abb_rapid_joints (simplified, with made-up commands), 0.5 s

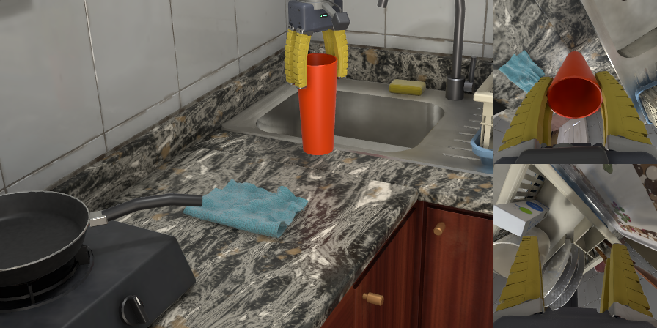R joints 98 12 -87 79 136 -118 108, 639 0 1134, 0 0 -100, -3 -100 0, 110. L joints 108 0 107 79 41 93 100, 583 590 1108, 1 0 -100, 37 -93 0, 70. Camera -750 882 1575, 90 -10 -43, -14 -99 -6
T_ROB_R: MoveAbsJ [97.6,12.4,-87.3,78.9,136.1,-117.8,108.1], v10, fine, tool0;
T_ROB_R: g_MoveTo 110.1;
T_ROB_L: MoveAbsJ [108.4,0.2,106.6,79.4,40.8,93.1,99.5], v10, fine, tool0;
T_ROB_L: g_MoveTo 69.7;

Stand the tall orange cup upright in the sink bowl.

T_ROB_L: MoveAbsJ [105.1,-5.8,106.2,68.5,40.3,99.1,112.3], v300, fine, tool0;
T_ROB_L: g_MoveTo 68.1;
